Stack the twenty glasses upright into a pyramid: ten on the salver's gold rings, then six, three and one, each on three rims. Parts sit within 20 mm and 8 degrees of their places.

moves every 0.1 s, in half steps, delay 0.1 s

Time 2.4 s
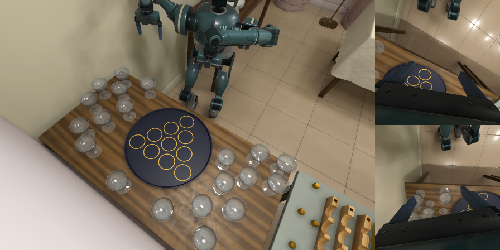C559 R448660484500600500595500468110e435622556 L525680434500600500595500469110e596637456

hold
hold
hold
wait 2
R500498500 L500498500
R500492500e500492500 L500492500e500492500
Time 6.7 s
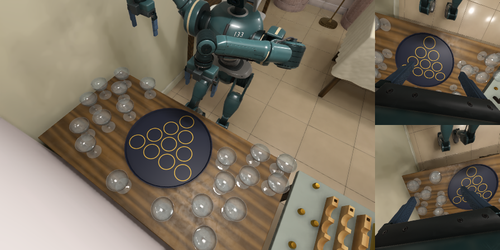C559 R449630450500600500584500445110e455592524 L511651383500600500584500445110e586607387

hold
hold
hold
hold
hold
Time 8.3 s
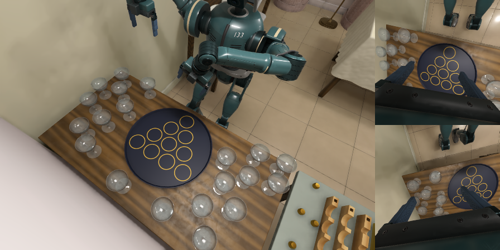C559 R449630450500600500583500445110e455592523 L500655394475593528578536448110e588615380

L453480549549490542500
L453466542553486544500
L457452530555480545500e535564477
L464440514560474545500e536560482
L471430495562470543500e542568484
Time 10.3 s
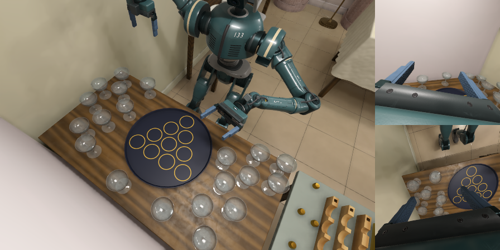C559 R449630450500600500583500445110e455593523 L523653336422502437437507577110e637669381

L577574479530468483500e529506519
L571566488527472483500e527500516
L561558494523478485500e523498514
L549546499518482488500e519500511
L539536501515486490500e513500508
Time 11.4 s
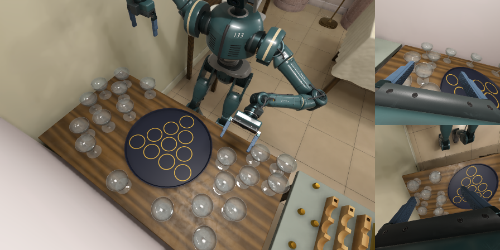C559 R449630450500600500583500445110e455593523 L547675332449537422416500554110e648669388

hold
R501502497496502498500
R498504494490504495500e496504512
R496506491485506491500
R497508485480510487500e495512525
R497508481475512483500e495514529
R495504477468514480500e494520535
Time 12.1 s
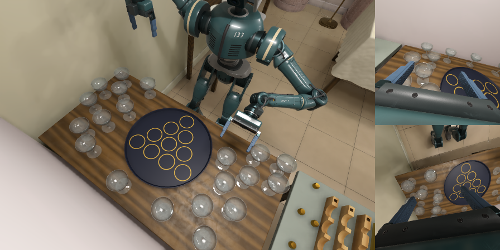C559 R449632448506599489580489441110e454594526 L547675332449537422416500554110e648669388

R494502473463518476500e490526540
R492500469461522473500e489532543
R490494466456524469500e488536544
R486486464452526467500e487542546
R479478461449530462500e486548545
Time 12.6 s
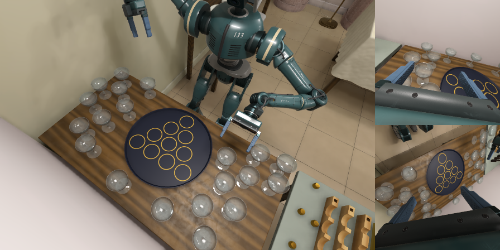C559 R447632440522586454562451439110e451601537 L547675332449537422416500554110e648669388

R475474461448534457500e487554542
R466468462446536454500e486560540
R457464466447538451500e485564536
R448466472449538447500e484568530
R439470475450540442500e484570523
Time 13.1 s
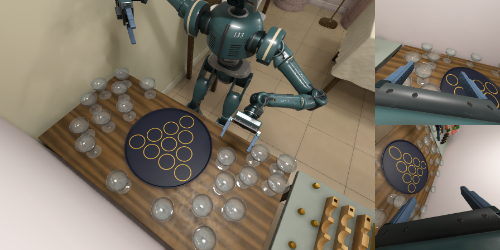C559 R439625430527543414517410461110e448616548 L547675332449537422416500554110e648669388

R430478481454542440500e483578518
R428492485457542437500e483580511
R427506487462540434500e484574501
R427522487468540432500
R434540486474538434500
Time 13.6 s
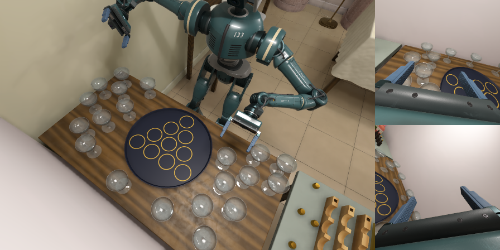C559 R421621425500494400455411505110e443636551 L547675332449537422416500554110e648669388

R444558484481534434500
R459570481486532435500
R476580478493530438500e487558468
R491588475498526442500e488552463
R503590475503522446500e489544464
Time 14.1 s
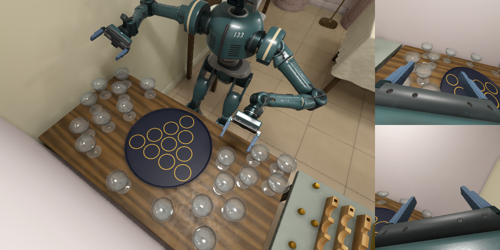C559 R409637420463489408420454538110e439654545 L547675332449537422416500554110e648669388

R517592475508518450500e490540463
R527586475511514457500e492532458
R535580477514512462500e493530459
R540572481514510467500e494526461
R541562486513508472500e494520466
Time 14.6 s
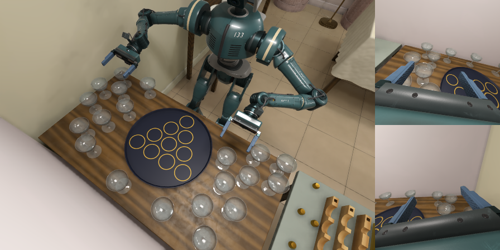C559 R414661414449515416414488550110e437665534 L547675332449537422416500554110e648669388

R538554489512506478500e497516469
R535544492512504482500e497512473
R528532496510504486500
R519522497508502490500
R513514498
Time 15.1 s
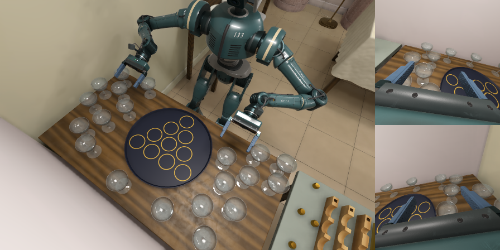C559 R424674411449534421416499554110e436669526 L547675332449537422416500554110e648669388

hold
R502502499502500499500
hold
hold
R510512508500502500460 L503512505501500497460
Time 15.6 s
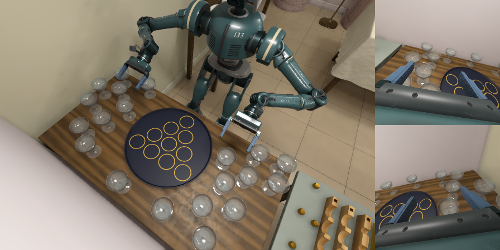C559 R426676411449537422416500554110e436670525 L547675332449537422416500554110e648669388

R521526517498504501460 L507524510501500497460
R536542522500508500460 L509536518500498500460
R551552524500514500460 L512546526500498500460
R566560524500518500460 L518554531500498500460
R571564525500522500460 L521556536500496500460
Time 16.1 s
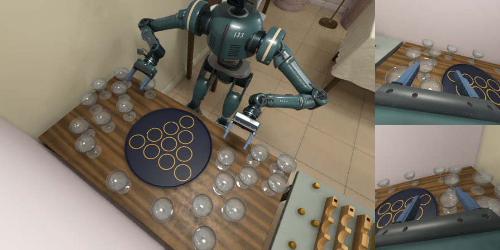C559 R433684415445537425420500559081e437674526 L549683336450537422416500554079e650670390

R574564526500522500466 L522558538500496500467
R575564528500522500500 L520560537500496500500
R574562533500522500500 L520560535500496500500
R571564540500522500500 L519562533500496500500
R564564547500522500500 L517564530500496500500
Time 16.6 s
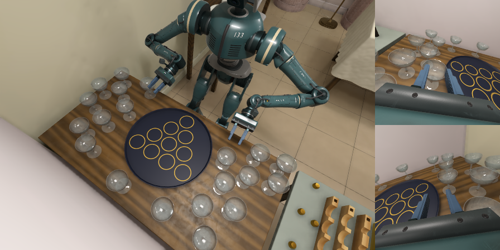C559 R453701423431537438433500574038e447694516 L555698345453537420414500550037e656673396

R553564556500522500500 L511568524502496499500
R532566568500520500500e543538537 L508570516502496499500
R511566579500520500500e547530569 L504572509500496500500
R492564586502520499500e539514586 L500572500
R478558583500520500500 L496568493500498500500
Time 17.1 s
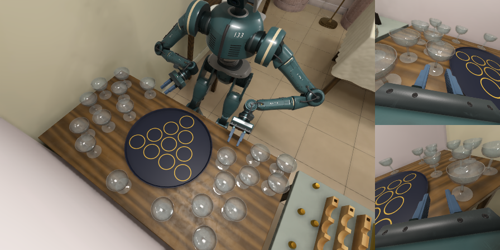C559 R465718440420537452449500586038e460707522 L558716351456537418412500547037e656680400

R465548561500518500500 L489552483
R461534535500514500500 L486534478
R468518513 L490516480500498500500
R482508502 L494506487
R493502497
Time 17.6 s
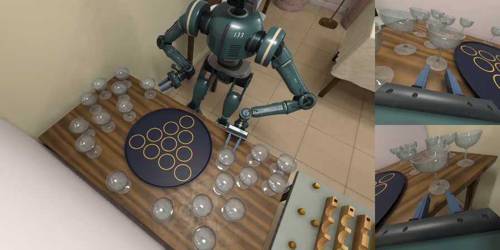C559 R457729453415537463460500592038e461703535 L555728347457537417411500546037e651688401

hold
hold
R500500500
L498500494
L485506469
L472512442
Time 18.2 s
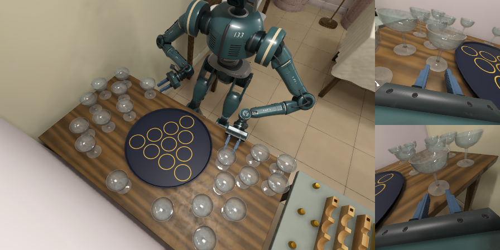C559 R456729453415537463460500592038e460703535 L555729346458537417411500546037e650688401

L465512427
L464506430
L475502450
L488500474
L496500491
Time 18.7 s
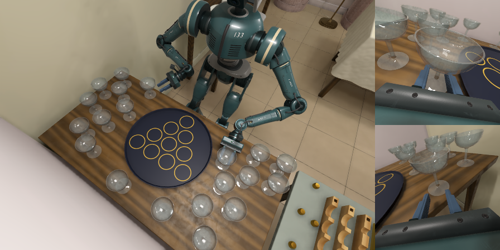C559 R456729453415537463460500592038e460703535 L547731330458537417411500546037e640692396

hold
hold
hold
L501500502500500500470
hold
L500500500
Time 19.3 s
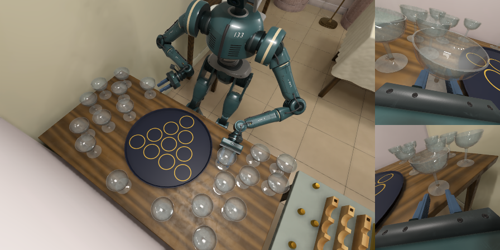C559 R456729453415537463460500592038e460703535 L546731329458537417411500546032e639692396

hold
hold
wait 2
L500500500500500500496
L500494500
L498482501
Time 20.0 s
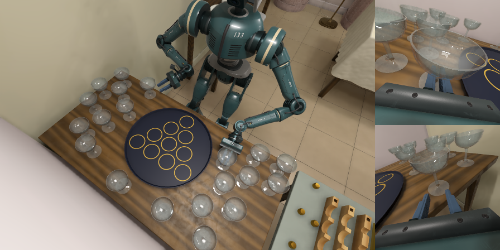C559 R456729453415537463460500592038e460703535 L546731329458537417411500546009e639692396

L484468501500502500500
L462460503500504500504
L434462509500508500500
L413466513500510500500
L400476515500510500500
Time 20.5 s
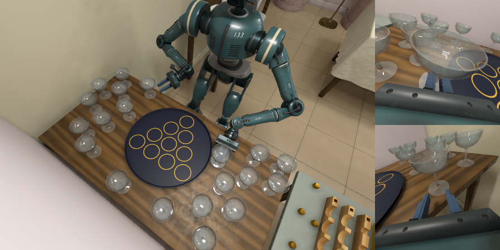C559 R456729453415537463460500592038e460703535 L536722330454537419413500549009e635692393

L394484514500512500500
L394492514500512500500
L396496515500512500500
L396498515500512500500
L394500514500512500500
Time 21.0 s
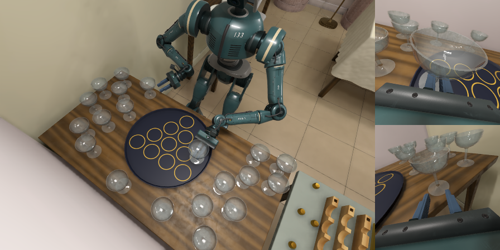C559 R456729453415537463460500592038e460703535 L508720334446538425419501558009e614696389

L395504511500512500500
L395510511500512500500
L406512506500510500500
L425516499500508500500
L451516494501506502500
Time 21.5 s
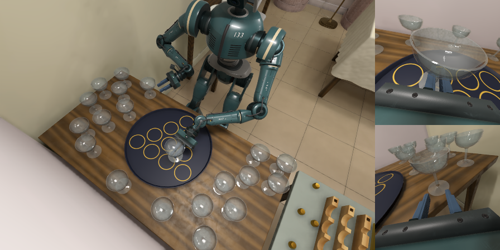C559 R456729453415537463460500592038e460703535 L481721336439538430425501566009e590695389

L477516494
L492510495
hold
hold
L502500499
hold
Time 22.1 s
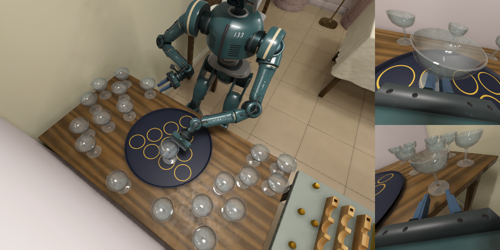C559 R456729453415537463460500592038e460703535 L476724335437538432426500568009e583694391

R484502494 L496504493
R453504483 L486512485
R429504472 L479520483
R422502467 L482522483
R438500474 L487518487498500501500
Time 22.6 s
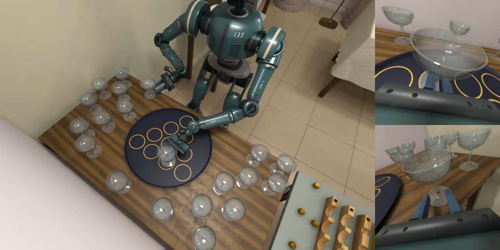C559 R445730449415537463460500592038e457700534 L473728332437538432426500568009e579694392

R462500486 L494512494
R484500494 L499508498
hold
hold
R500500500
hold
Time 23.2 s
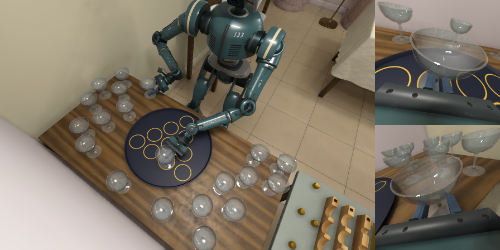C559 R438730446415537463460500592038e454698533 L472730331437537432426500568009e575693394

R500500500500502500469 L500502500500500500528
hold
R500500500500500500500
L500500500
hold
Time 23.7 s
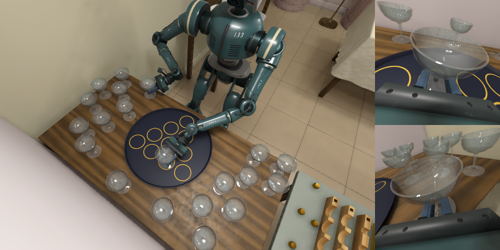C559 R438730446414537464461500592010e454698533 L472730331437537432426500568037e575694394

hold
R500494500 L507498507
R500486500500500500497 L518494520
R506474487500496500497 L538492533501498497500
R515468469500490500497 L559490540499494498500
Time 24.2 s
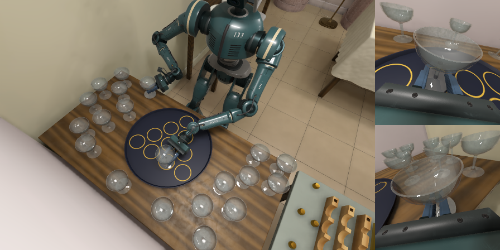C559 R438728446415537463461500592009e454697533 L474729333437537431426500568037e578695393

R526468448500484500497 L579492541500488500500
R534474431500478500497 L597494535500480500500
R540480419500474500497 L607496528500476500500
R541484416498472501497 L612498525500474500500
R543488415498472501497 L615500523500472500500e576524525
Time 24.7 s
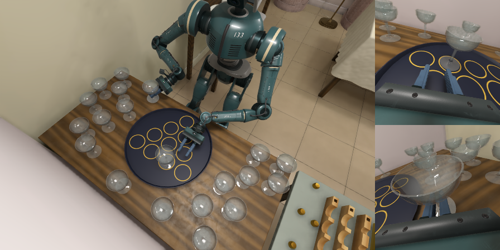C559 R446722429423537448444500583009e454700525 L498727343449538423417501556037e599702394

R541492416500472500497 L614500521498470501500
R541492416500474500497 L614500521498470501500
R541492416500474500497 L616500520500472500500
R543494415500472500497 L616500520500472500500
R542494418500472500497 L615500519498470501500
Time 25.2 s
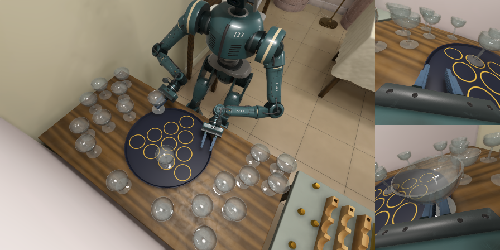C559 R457720406438537431426500567009e455704511 L529727349470538413406500533037e619706400

R542496418500474500497 L614500521500470500500
R541496416500474500497 L616500520499470498500
R541496416500472500497 L617500519499470498500
R542496418499472498497 L617500519500470500500
R539498417499474498497 L616500518498470501500
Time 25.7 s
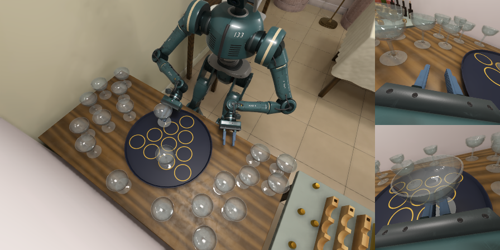C559 R468719383457537418411500546009e457703496 L559727355494538408400501507037e636704406

R538504418500476500497 L619502514498470501500
R530508425500480500497 L606504502500474500500
R520514439500484500497 L581506485499480498500
R509516459500490500497 L551508476499488498500
R502514477500496500497 L525506479
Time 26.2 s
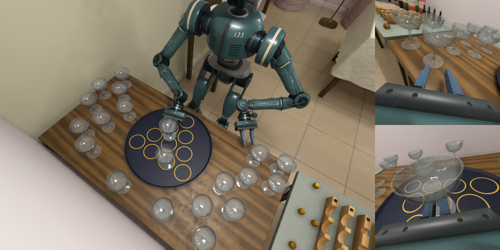C559 R477721364473537411404500529009e460700482 L585728355514537408401500485037e651696410

R499508491499500498497 L506502487
R499504498499500498497
R498500501500500500497
R498498501500500500497
R500498500500500500497
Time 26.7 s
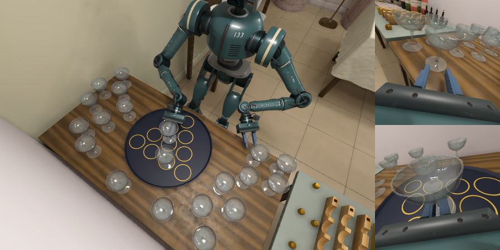C559 R477722362474537411404500528009e461700480 L587728353515537408401501484037e653694410

R497506492500500500497 L505504482
R496518479500500500497 L512508452
R496526472500500500497 L515508428
R497528473500500500497 L514506419
R498524482500500500497 L511504436
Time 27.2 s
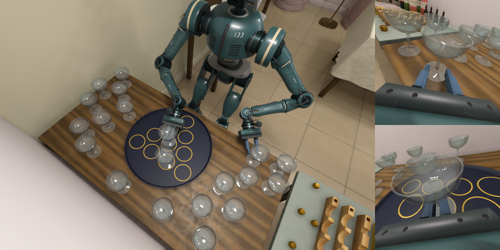C559 R476726357474537411404500528009e463700477 L589730342515537408401501484037e653692408

R499518491500500500497 L505500461
R501510497500500500497 L504500483
R500504500500500500497
hold
R498500501500500500497
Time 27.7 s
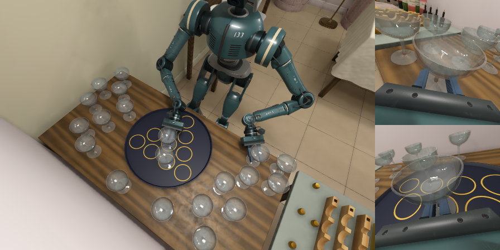C559 R476730355474537411404500528009e466701475 L591730334515537408401501484037e652691405

R498500501500500500497
R500500500500500500497
R500500500500502500528 L500500500500500500470
hold
R500502500500500500500
